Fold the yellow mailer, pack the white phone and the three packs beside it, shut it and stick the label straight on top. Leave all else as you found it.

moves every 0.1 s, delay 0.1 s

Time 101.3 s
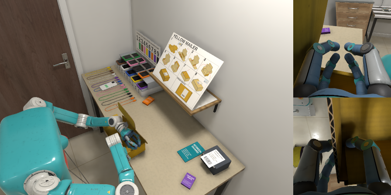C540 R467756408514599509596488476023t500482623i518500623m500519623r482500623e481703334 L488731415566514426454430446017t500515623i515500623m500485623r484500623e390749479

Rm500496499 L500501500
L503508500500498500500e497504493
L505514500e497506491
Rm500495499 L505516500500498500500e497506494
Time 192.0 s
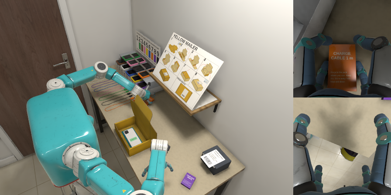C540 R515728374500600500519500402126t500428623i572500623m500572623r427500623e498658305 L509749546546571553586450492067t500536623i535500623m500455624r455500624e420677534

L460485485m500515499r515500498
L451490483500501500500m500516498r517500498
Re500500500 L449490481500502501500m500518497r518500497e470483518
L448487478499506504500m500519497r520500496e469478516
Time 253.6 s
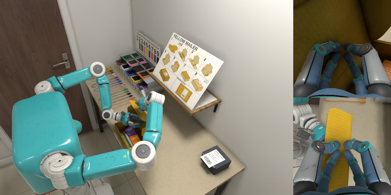C540 R493694458463574556588547494012t500487623i513500623m500513623r487500623e499666357 L492728455596511476482463409013t500513623i513500623m500487623r487500623e423663509

hold
hold
R493504494500503500500
R486509489500505500500
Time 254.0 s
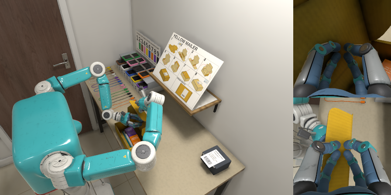C540 R492694458464574556588547494012t500487623i513500623m500513623r487500623e499666356 L492728455596511476482463409012t500513623i513500623m500487623r487500623e423663509

R484511488500506500500
R485510491500507500500
R487511494501508501500
R489513495503509501500
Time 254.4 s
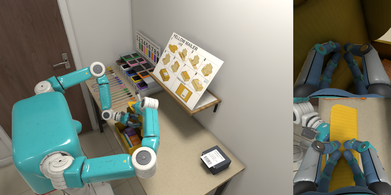C540 R486699454470574560587547485012t500487623i513500623m500513623r488500623e500666348 L492728455596511476482463409011t500513623i513500623m500489622r487500623e423664509

R493516496504511502500 Lm500497502
R495515497505513502500r498500501 Lm500496502
R497509498
R498504499501503501500m500503501 Lm500495502
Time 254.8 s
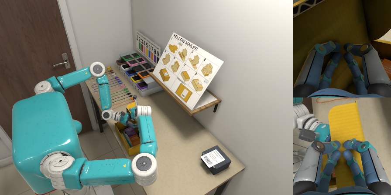C540 R484705452479570569583550475010t500487623i513500623m500511622r487500623e500667343 L492728455596511476482463409010t500513623i513500623m500490622r487500623e423664509

Lm500494502
Rm500504502
R500500500m500505502 Lm500493503
Lm500493503
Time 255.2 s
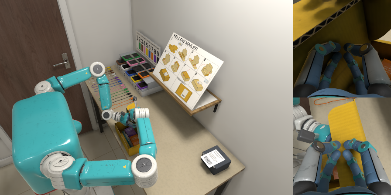C540 R484705452479569569582551474010t500487623i513500623m500511622r487500623e500668343 L492728455596511476482463409010t500513623i513500623m500489622r487500623e423664509

Rm500505502 L491500500m500492503
Rm500505502 L471503499500501499500m500492503
Rm500506502 L455506500497501501500m500498501e490510517
L452504503491501503500m500503499e481517528
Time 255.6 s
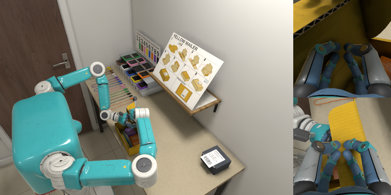C540 R484705452479569569582551474010t500487623i513500623m500511623r487500623e500667343 L484729455596510475481462409017t500513623i513500623m500483625r487500623e421666513

Rm500506502 L454501507486501505500e476514532
L456499510481501507500m500504499
Rm500506502 L460497514480501508500m500502499e466506533
L466497519484503508500e454504537
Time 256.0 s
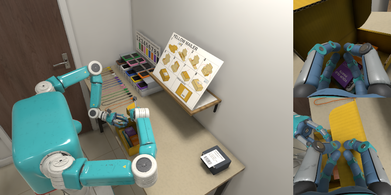C540 R484705452479569569582551474011t500487623i513500623m500512623r487500623e500668343 L465730458595513471484441421014t500513623i513500623m500486624r487500623e409670527

L473496525490507508500e442496539
L480494532496511507500e432484537
Rm500505502 L484494537501514507500e427480529
L487494539503516507500e429482520
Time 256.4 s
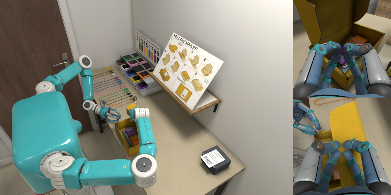C540 R484705452479569569582551474012t500487623i513500623m500513623r487500623e500668343 L454728471589520459484431430013t500513623i513500623m500487623r487500623e381665542

L492494535504516507500
L501495528505515507500
Rm500504501 L510495520506513506500
L516495517506514506500
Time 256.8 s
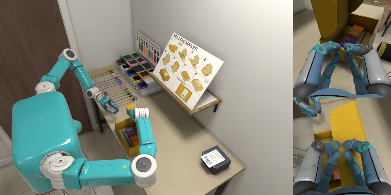C540 R484705452479569569582551474013t500487623i513500623m500514624r487500623e500668343 L452727485576533443475434429013t500513623i513500623m500487623r487500623e367658544

Rm500504501 L524493517508518508500
L531491518510521510500
Rm500503501 L536490518512523511500
L536491516512523511500
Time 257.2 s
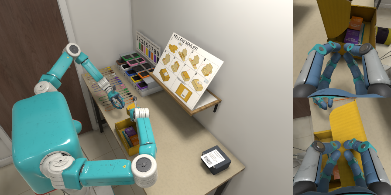C540 R484705452479569569582551474013t500487623i513500623m500514623r487500623e500668343 L463725493554549431463440429013t500513623i513500623m500487623r487500623e390642532

L537490507511519509500
L537489495509513506500
L536488486508510504500
L534489482507508503500
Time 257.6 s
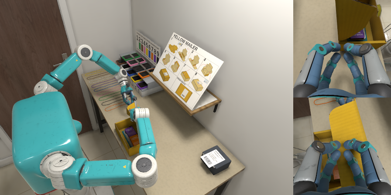C540 R484705452479569569582551474012t500487623i513500623m500513623r487500623e500667343 L479721494529565430452446431013t500513623i513500623m500487623r487500623e410640516

L522493487505504501500
L507497495502501500500
Rm500504502
hold
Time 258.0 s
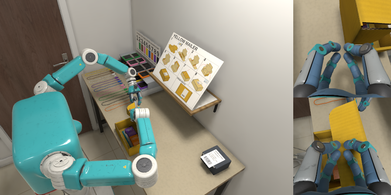C540 R484705452479569569582551474012t500487623i513500623m500513623r487500623e500667343 L486719489523570432449449430013t500513623i513500623m500487623r487500623e414641511

R498501499500501500500 L501498498
R488507496502507500500 L508498487502501501500
R477513492505512501500 L514497475505503501500
R474514490506513502500m500503501 L515498468505503501500
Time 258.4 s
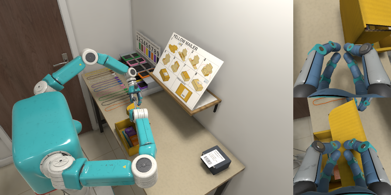C540 R481707451484568572580551469012t500487623i513500623m500513624r487500623e500666340 L488719486522571433449450430013t500513623i513500623m500487623r487500623e417641507

R478514491505511502500 L513500467503501501500
R484512493504509501500e501516496 L509502467501500501500
R487511494504509500500e501521497 L506503466e505500490
R488512493505509500500 L502504466e506498487
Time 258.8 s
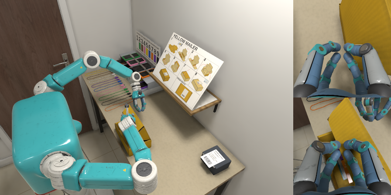C540 R473713448495562578574555461012t500487623i513500623m500513624r487500623e500672338 L493720472520574436448452429013t500513623i513500623m500487623r487500623e422641499

R487514494506509500500 L497505469e505495486
R485521493508509500500 L488507475e499492493
R485524493509510499500m500502500 L480507482e494491502
R489521494509509499500 L480507488500500500500r499500500
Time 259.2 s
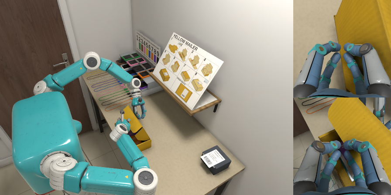C540 R467720445505554584568560457014t500487623i511500622m500515624r487500623e498692336 L491723460520574436448453429013t500513623i513500623m500487623r489500623e422638496

R492515497508506499500m500499499e482555492 L486505492
R494513498507504499500i503500502e467573489 L489504493r494500502
R495514498505504499500i504500502m500497499e448590488 L490504494r493500503
R497516498505504498500i505500502e428593490 L489504494r491500503
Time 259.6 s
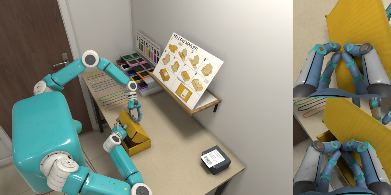C540 R464727444513544589565564458016t500487623i510500622m500516624r487500623e485721332 L486725458520574436448453429013t500513623i513500623m500487623r492500621e421636497

R500514498504503498500i506500503m500496499e429572494 L491504495r490500504
R501507498502502499500i507500503e458536498 L494502497r489500504
Ri507500503 Lr489500504
R501499500i507500503 Lr489500504
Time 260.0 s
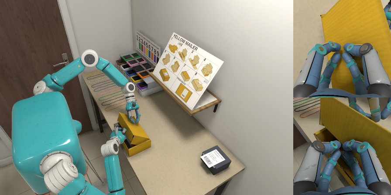C540 R463732443517541590564565459012t500487623i510500622m500513623r487500623e466740330 L484726456520574436448453429013t500513623i513500623m500487623r491500622e420636498

Ri508500503 Lr489500504
Lr488500504
R500499500i509500503 L495503498
R500500499500499500500 L492505497500499501500r488500504
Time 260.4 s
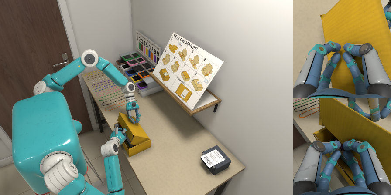C540 R463732443517540590564565459012t500487623i511500623m500513623r487500623e466740330 L484726456520574436448453429013t500513623i513500623m500487623r489500622e420636498

R500501499500498500500i509500503 L489507495500498501500r487500504
R500501499500498500500 L487507494500498500500
R500501499500498500500i510500503 L487508493r486500504
R500501499 L488510493499499501500r484500505
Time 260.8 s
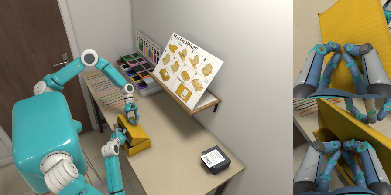C540 R463733442515541590565565460012t500487623i511500623m500513623r487500623e466740328 L481728455522575437450454427013t500513623i513500623m500487623r492500621e419636499

R499502499i512500504 L489512493r482500506
R498502499 L489513493r479500507
R499500500i512500504 L490513493r476500508
Ri513500503 Lr473500508
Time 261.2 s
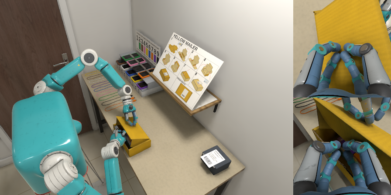C540 R462736441515541590565565460012t500487623i510500623m500513623r487500623e464741326 L479730455523574437450454427013t500513623i513500623m500487623r497500619e419636500

Lr471500509
Ri514500503 Lr468500509
Ri515500504 Lr466500510
Ri516500504 Lr463500510
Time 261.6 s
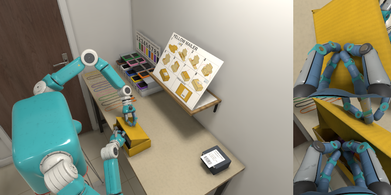C540 R462736441515540590565565460012t500487623i510500622m500513623r487500623e464741326 L479731454523575437450454427013t500513623i513500623m500487623r497500619e419637500

R500496501500498500500i517500504 L492508493r462500510
R498497500500497500500 L490509493499499501500r460500509
R497496499i517500504 L489509493499498501500r458500509
R497496500500497499500i517500504 L489509494r458500508
R498496501 L490510496499499501500r458500507
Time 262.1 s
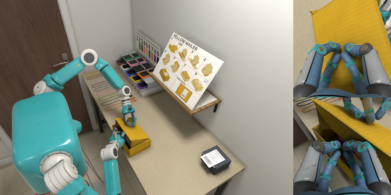C540 R460736440513540591565565461012t500487623i511500623m500513623r487500623e463741324 L478731454524575438452454426013t500513623i513500623m500487623r493500621e419636500

R500496502i517500504 Lr458500507
Ri518500504 L492508497r457500507
Lr457500506
L492508497r457500506
R500495500500496500500i519500504 L494510497
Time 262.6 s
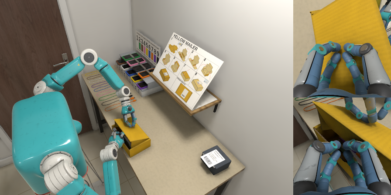C540 R460737440512540591566565462012t500487623i511500622m500513623r487500623e463741324 L478731453524575438452454425013t500513623i513500623m500487623r490500622e419636500

R498496497500493500500 L497511497
L498511497
R502496501500497500500i519500505
R503495502
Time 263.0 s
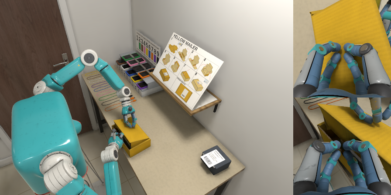C540 R458737438507540591568565466012t500487623i511500622m500513623r487500623e466738321 L479732453524575438452453426013t500513623i513500623m500487623r486500623e419637500

Ri520500506 L496510498
Ri521500506
R502496501 Lr463500505
R499495497502497499500e499498494 L493512499500497500500
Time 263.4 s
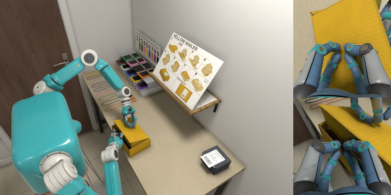C540 R458737438506541591568565466012t500487623i512500623m500513623r487500623e466738321 L479732453524574438452453426013t500513623i513500623m500487623r486500623e419637500

R497494491503494499500e498495485 L490514501500495500500
R499492484503490500500e512480475 L490514501499496501500
R501492478501486501500i502500500e526461468 L496508501499497500500r483500502
R508490472500485500500i488500497e534442464 L498507500r495500501
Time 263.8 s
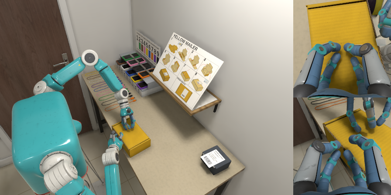C540 R457735433497537593572565476012t500487623i529500628m500513623r487500623e470730312 L476735453527574438457452424013t500513623i513500623m500487623r464500628e418639504

R515489470500486500500i485500496 L498509499r500500501
R520490474500489500500i488500497 L499510499r503500501
R522491478500492501500 L500511499r505500501
R520492483500495501500e515444491 L502510499r505500500
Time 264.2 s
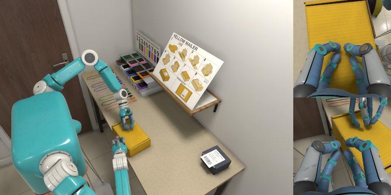C540 R463731421480538590575565490012t500487623i515500624m500512623r487500623e483699300 L475737453527574439457452423013t500513623i513500623m500487623r474500627e419640504

R519494487500497500500e503471492 L502509500r503500500
R514495489500497500500e495493490 L502507500r500500501
R519493486500497500500 L502505501r498500502
R528490480 L502504501
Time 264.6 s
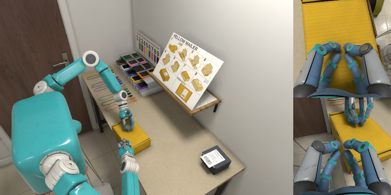C540 R470729415475537589575565493012t500487623i513500623m500512623r487500623e481692296 L475739453527574439457452423012t500513623i513500623m500487623r486500624e419642505

R525490482 Lr496500502
R511494492 Lm500499501
hold
Lm500498501
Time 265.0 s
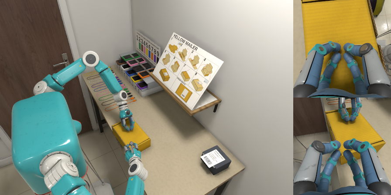C540 R478726410474537589575565495012t500487623i513500623m500512623r487500623e478693292 L475739453527574439457452423011t500513623i513500623m500488622r487500624e419642505

R500500500
hold
R505500499500501500500t500495500i505500500m500505500r495500500 L501500501m500497502
R523500495501504500500 L500490503500499499500
R542500491501507500500r496500500 L498480507499496499500
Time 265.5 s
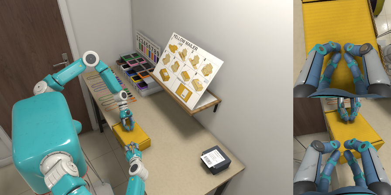C540 R483726409476537590575565493018t500484623i516500623m500515623r484500623e477694291 L475738453528574439457453423013t500513623i513500623m500487624r485500625e418641505

R549499489502508500500 L495480513496489497500m500499500r500500499
R549499489502508500500 L492489517494483495500m500501499r503500498
R550500488503510500500 L491497521493478494500
R551500486503512500500 L491499522493477494500r502500499
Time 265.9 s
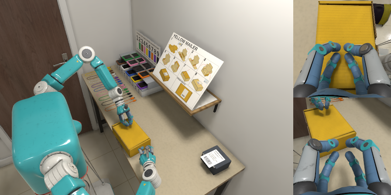C540 R504726404488534593574566486021t500482623i518500623m500517623r482500623e476698291 L473732460546567442473448419013t500513623i513500623m500487623r485500624e406646523

R552501481504515500500 L491499523493477494500e446571557
R551500479505516499500 L492498522494478494500e450567540
R552500478506517498500 L496498514496485496500e470543520
R554500478506518498500 L499499505r501500500e489516507
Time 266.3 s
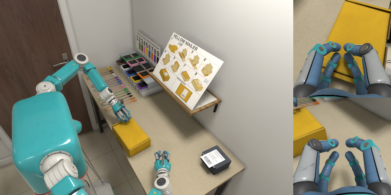C540 R528727396510527596570567474022t500482623i518500623m500517623r482500623e474703291 L471732469567558453493442419013t500513623i513500623m500487623r486500623e387670540

R554501478506518499500 Le499503501
R555501477506518499500
R554501478506518499500 L499499500
R552502480506517498500e505512516 L499498500500500499500
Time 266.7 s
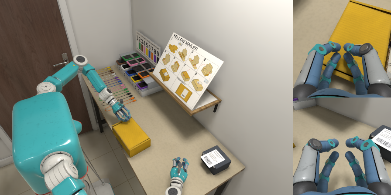C540 R552728387534519592562569463022t500482623i518500623m500517623r482500623e474710296 L471732469567558453493442419013t500513623i513500623m500487623r487500623e387671540

R546508485504514499500e508512521
R540513491503510499500e510514526
R533521497e511516532
R526523501500502500500
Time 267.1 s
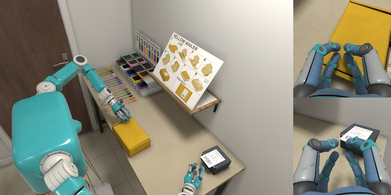C540 R570734382548513587558570458022t500482623i518500623m500517623r482500623e479716307 L471732469568557453493442419013t500513623i513500623m500487623r487500623e386672540

R514515502
hold
R499499499
hold
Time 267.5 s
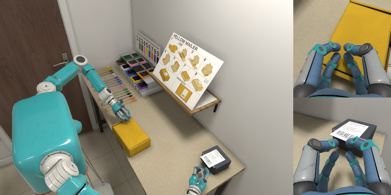C540 R574738383548514587557570457022t500482623i518500623m500517623r482500623e481717312 L471732469568557453493442419013t500513623i513500623m500487623r487500623e386671540

R500500502
R506505510
R512509518500499500500
R513507520
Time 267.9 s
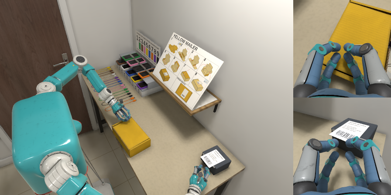C540 R577740387548514587557570457022t500482623i518500623m500517623r482500623e483718319 L471732469568557453493442419013t500513623i513500623m500487623r487500623e386671540

R512504517500499500500
R511501514
R510499511
R506499507
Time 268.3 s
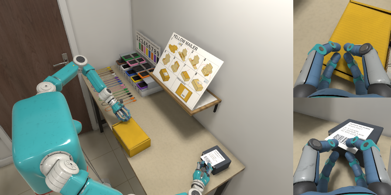C540 R582742394547514587558570458022t500482623i518500623m500517623r482500623e488715331 L471732469568557453493442419013t500513623i513500623m500487623r487500623e386671540

hold
hold
hold
hold
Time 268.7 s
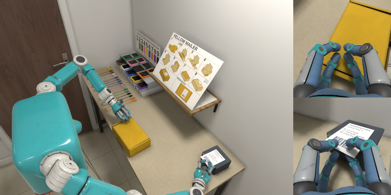C540 R582742394547514587558570458022t500482623i518500623m500517623r482500623e489715332 L471732469567557453493442419013t500513623i513500623m500487623r487500623e386671540

hold
R500498500t500505500i494500500m500495500r505500500
hold
Ri494500500m500495500r505500500
R500498500t500505500i494500499m500495500r506500500
Rt500505500i494500499m500495500r506500500
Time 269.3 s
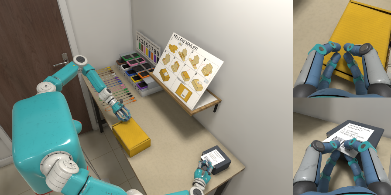C540 R583742394547514587558570458012t500487623i512500624m500513623r487500623e489714333 L471732469567557453493442419013t500513623i513500623m500487623r487500623e386671540

Ri494500500m500495500r506500500
Rt500505500i495500500m500494500r506500500
Rt500505500i495500500m500494500r506500500
R498497499t500502499i496500498m500496498r505500498
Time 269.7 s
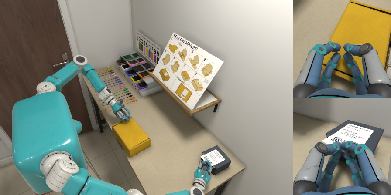C540 R583742394547514587558570458004t500491624i508500624m500509624r492500625e489714333 L471732469567557453493442419013t500513623i513500623m500487623r487500623e386671540

R493494497t500508495i486500491m500487491r514500491
R488491495t500514490i478500484m500478483r522500483
R481487491t500516489i476500482m500476482r524500481
R477483491
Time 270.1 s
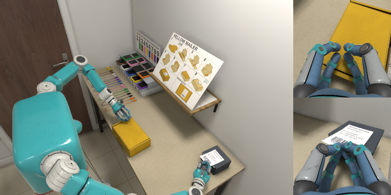C540 R579739393547514587558570458000t500493623i506500623m500507623r494500623e486716323 L471732469567557453493442419013t500513623i513500623m500487623r487500623e386671540

R473481492t500514490i478500484m500478484r523500483
R470479491
R465478488
R460478485
